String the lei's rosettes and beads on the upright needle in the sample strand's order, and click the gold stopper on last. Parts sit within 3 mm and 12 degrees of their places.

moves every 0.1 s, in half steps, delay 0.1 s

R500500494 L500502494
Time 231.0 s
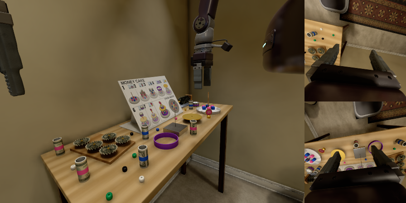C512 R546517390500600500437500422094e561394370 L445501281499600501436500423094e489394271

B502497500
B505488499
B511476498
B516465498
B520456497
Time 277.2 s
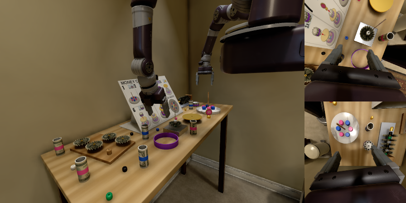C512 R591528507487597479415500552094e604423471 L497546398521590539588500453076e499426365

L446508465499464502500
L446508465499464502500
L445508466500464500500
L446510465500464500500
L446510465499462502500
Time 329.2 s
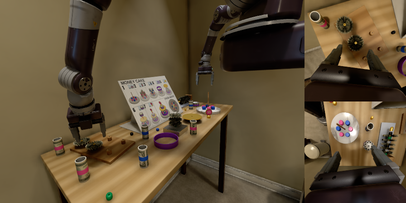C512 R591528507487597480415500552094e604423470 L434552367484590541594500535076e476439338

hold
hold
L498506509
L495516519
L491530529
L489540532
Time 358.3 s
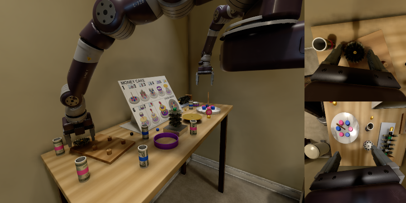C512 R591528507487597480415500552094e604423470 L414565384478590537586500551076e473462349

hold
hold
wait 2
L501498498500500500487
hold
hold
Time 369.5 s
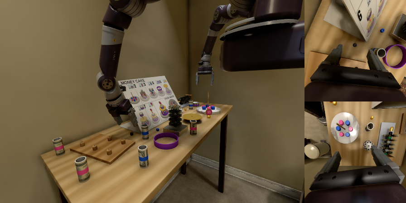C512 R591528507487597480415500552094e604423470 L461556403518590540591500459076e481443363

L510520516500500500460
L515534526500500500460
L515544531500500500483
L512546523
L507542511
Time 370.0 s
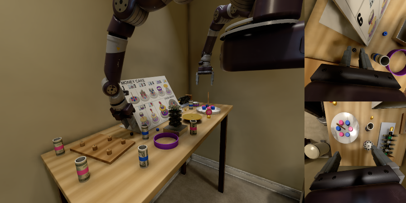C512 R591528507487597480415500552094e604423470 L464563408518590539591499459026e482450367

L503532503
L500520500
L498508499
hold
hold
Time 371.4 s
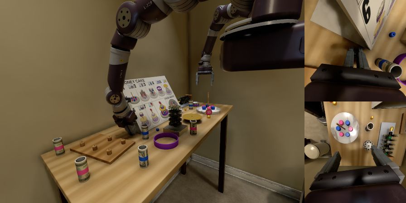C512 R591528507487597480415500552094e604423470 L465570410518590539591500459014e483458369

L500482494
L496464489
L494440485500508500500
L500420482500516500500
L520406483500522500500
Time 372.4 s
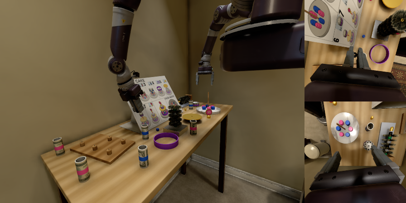C512 R591528507487597479415500552094e604423470 L478539406527590534578501437014e489428368

L600446503500528497500
L600448503500528497500
L595454502500526497500
L589464500500524497500
L578478500501520498500
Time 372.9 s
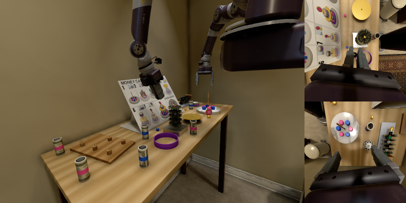C512 R591528507487597479415500552094e604423470 L504526408534590526560500420014e503412372

L561496499501516498500
L537508500500512497500
L517514499498508499500
L505510497
hold
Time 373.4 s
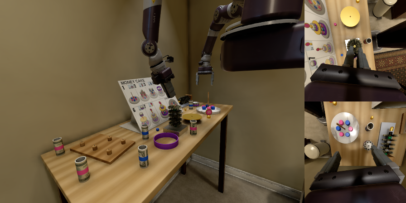C512 R591528507487597479415500552094e604423470 L515527408538590522551499414014e510410375

hold
hold
hold
hold
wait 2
L500500497
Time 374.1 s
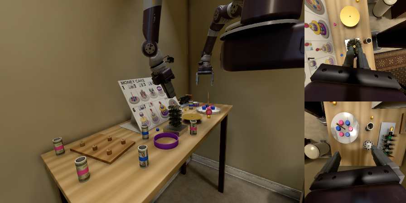C512 R591528507487597479415500552094e604423470 L515527408538590522551499414014e510410375

L498500496
hold
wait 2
L507498501
L516500506
L522502508
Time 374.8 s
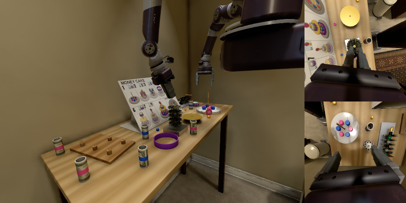C512 R591528507487597479415500552094e604423470 L515527408538590522551499414014e510410376

L522504511
L521504510
L516504506
L509506502
L501506498503500500500
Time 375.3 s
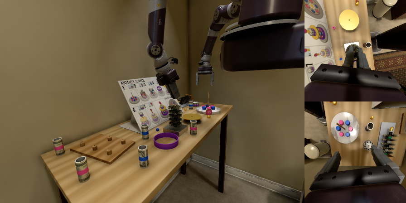C512 R591528507487597479415500552094e604423470 L521529411538590521551499414014e513411378

L500506497
L500506497
L500508497
L500512497
L500516497
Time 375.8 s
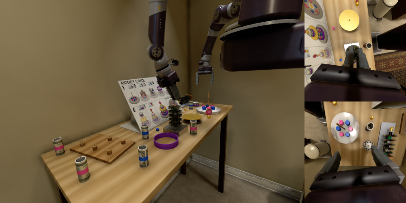C512 R591528507487597480415500552094e604423470 L521531412538590522551500414014e513413379

L500520497
L500522497
L500518497
L500512497
L501508496
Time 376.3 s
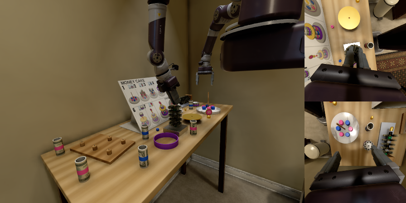C512 R591528507487597480415500552094e604423470 L521536412538590522551500414014e511418381

hold
hold
hold
L501498498500500500512
hold
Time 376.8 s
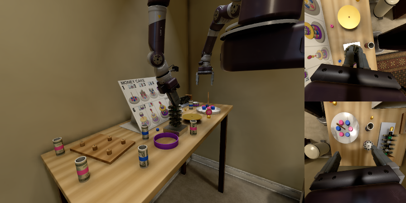C512 R591528507487597480415500552094e604423470 L521537411538590522551500414015e511419381

hold
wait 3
R490506494500504500460 L495484493
R476516491500512500460 L486468488500498500500
R462528483497520500460 L473450482500492500500
R447538479495526503467 L461440475500484500500
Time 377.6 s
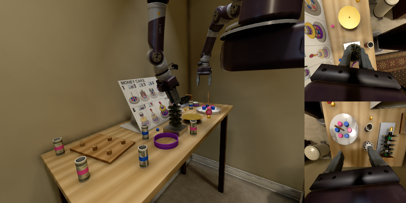C512 R589530506487597480417500556058e603424470 L520534411537590522551500414026e511416380

R437546476495530506500 L444442461500474500500
R433550474494532508500 L429454448500468500500
R431552476494534510500 L420468440500466500500
R433550477494532510500 L420480440498468499500
R438546477493530512500 L423488440497468500500
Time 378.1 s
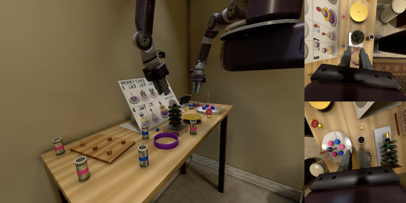C512 R572543501476595479435501576025e596433472 L504521400531590531570501429026e506405365

R444540479494528513500 L429492445499470502500
R453532484495524512500 L439494454499476502500
R463522487497516510500 L454496464500482500500
R476516491496512507500 L469496474500486500500
R485510496499508504500 L480498483499492502500
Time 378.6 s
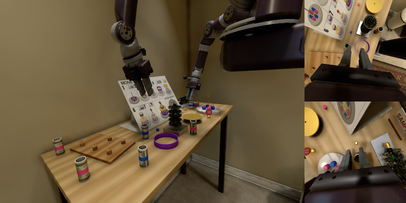C512 R558553496463591480454501589025e591442472 L486519387523590538585500447026e498404353

R494504498500504503500 L489498491499496502500
hold
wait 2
R500498497
hold
hold
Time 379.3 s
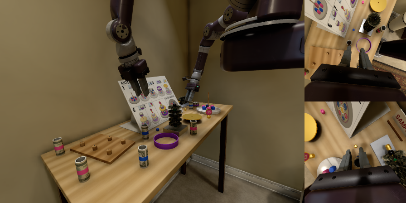C512 R556555496461590481457500590025e591444472 L483519385521590538587500451026e498404351

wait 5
R488502493 L503498500
R475508487
R467528483
R472548484 L500500497
R482556490
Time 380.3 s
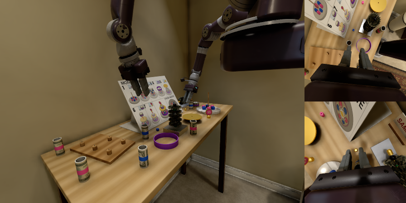C512 R552558494461590481457500590025e587447471 L484519386521590538587500451026e498404351

R494552495
R500538497
R501522498
hold
hold
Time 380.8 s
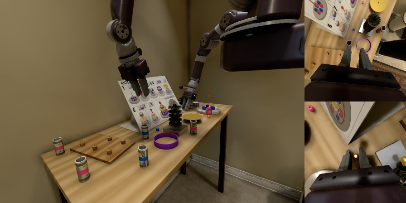C512 R549570492461590480457501590025e585458471 L483519386521590538587500451026e498404351

hold
hold
hold
R501498498500500500475
hold
hold
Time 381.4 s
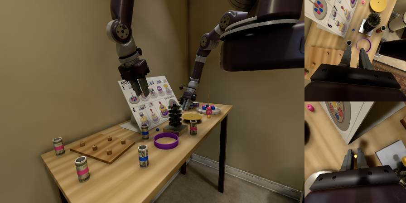C512 R549570492461590481457501590013e585458471 L483519385521590538587500451026e498404351

hold
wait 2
R500482497
R500462497
R501434496500492500500
R501412493500482500500
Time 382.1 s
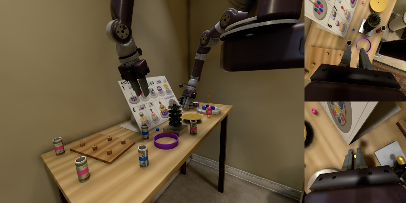C512 R549565492461590481456500590013e585455471 L483519386521590538587500451026e498404351

R497398482500476500500
R490396465498474499500
R480408444498472499500
R472422424497470500500
R465444408497470500500
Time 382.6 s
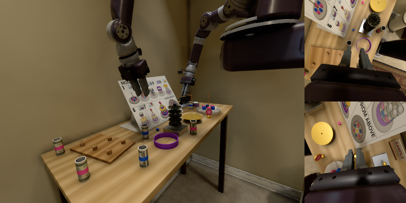C512 R546540484466590474438499578013e583432466 L483519385521590538587500451026e498404351

R462462400497470500500
R460472396497470500500
R458478391497470500500
R458480394500472500500
R460480396500472500500
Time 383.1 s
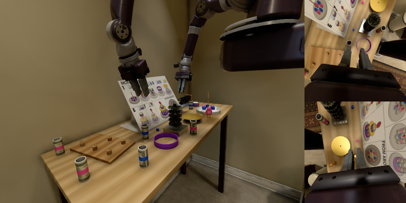C512 R536532457475590465419500559013e573419453 L483519385521590538587500451026e498404351

R460480393499470502500
R461482394497472500500
R463482398497472500500
R465482408499474502500
R471484423499480502500
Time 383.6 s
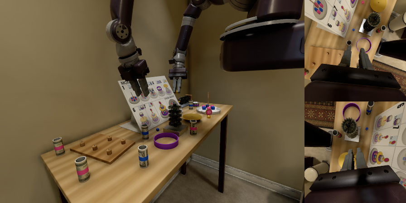C512 R525527431485590460407500536013e562414437 L483519385521590538587500451026e498404351

R478488437499484502500
R485492456497488500500
R492494472498492499500
R498496487500496500500
hold
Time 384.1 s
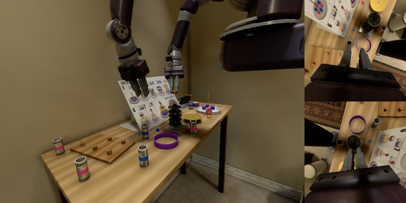C512 R520525418490590458403501525013e557412428 L483519385521590538587500451026e498404351

hold
hold
hold
hold
hold
R502498501
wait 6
R502500486
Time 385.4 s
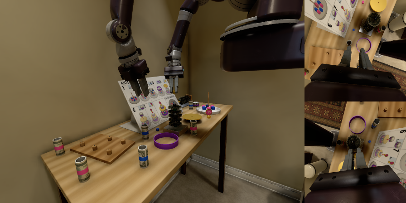C512 R520525418489590458403500525013e557412428 L483519385521590538587500451026e498404351

R500502472
R498504456
R497506451
R498508459
R499510470
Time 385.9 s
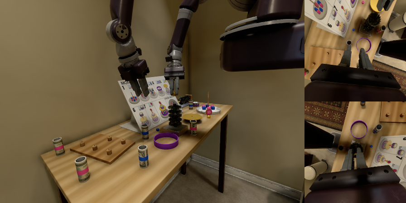C512 R519526409490590458403500525013e555412423 L483519385521590538587500451026e498404351

R500510484
R501512496
R503512500
R503512500
R502510501
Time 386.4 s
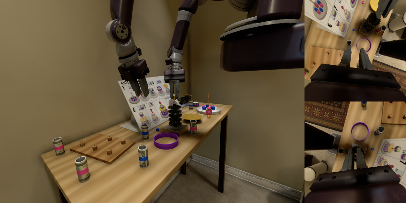C512 R519530406490590458403501525013e553415421 L483519385521590538587500451026e498404351

R503508500
R503510500
R503510500
R503508500
R503506500
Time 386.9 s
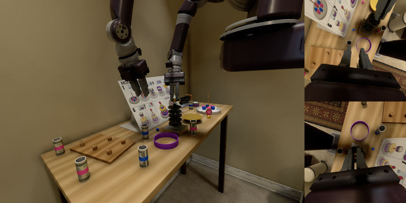C512 R519533406490590458403500525013e552417421 L483519385521590538587500451026e498404351

hold
hold
hold
R503508500
R503512497
R503516497
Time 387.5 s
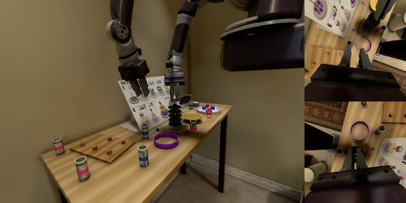C512 R519533406489590458403500525013e552418422 L483519385521590538587500451026e498404351

R503520497500500500500
R503522497
R503522497
hold
hold
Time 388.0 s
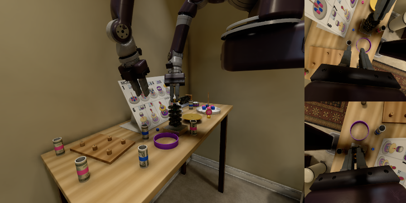C512 R519534406489590458403500525013e552419422 L484519385521590538587500451026e497404351

hold
R503514497 L500498500
R503510497
R504506498
R504502498
R504500498
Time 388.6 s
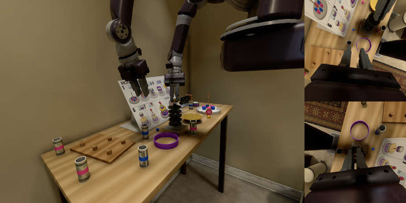C512 R519534406489590458403500525013e552418422 L483519385521590538587500451026e498404351

R503496500
hold
hold
hold
hold
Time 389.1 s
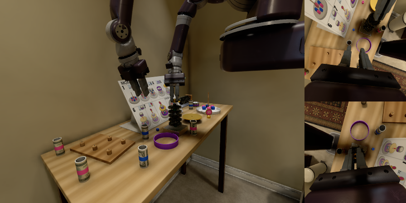C512 R519534406489590458403500525013e552418422 L483519385521590538587500451026e498404351

hold
R503496500500500500515
hold
hold
hold
hold
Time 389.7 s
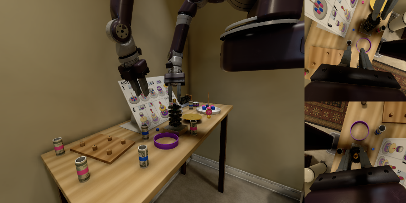C512 R519533406489590458403500525028e552418422 L483519385521590538587500451026e498404351

hold
R505488504
R507472511
R509454521
R511444527
R511436530
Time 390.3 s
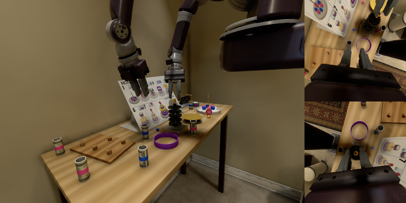C512 R519528408489590458403500525028e555414422 L483519385521590538587500451026e498404351

R511436530
R509446523
R507458519
R507470514
R505480510
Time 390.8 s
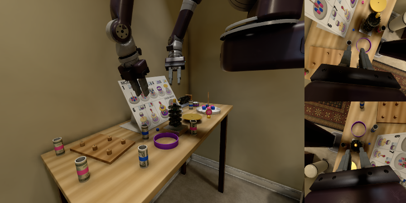C512 R521513415489590458403500525028e562403424 L483519385521590538587500451026e498404351

R503490503
hold
hold
hold
hold
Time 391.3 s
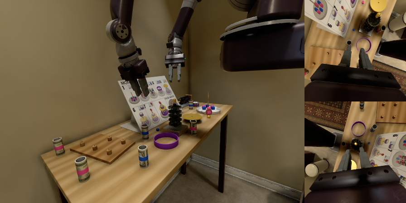C512 R522511417489590458403500525028e563402424 L483519385521590538587500451026e498404351

hold
hold
hold
hold
hold
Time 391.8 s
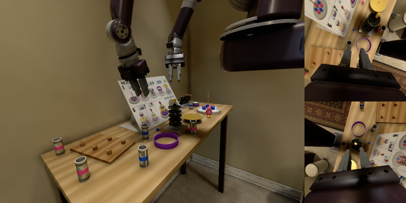C512 R522511417489590458403500525028e563402424 L483519385521590538587500451026e498404351

done
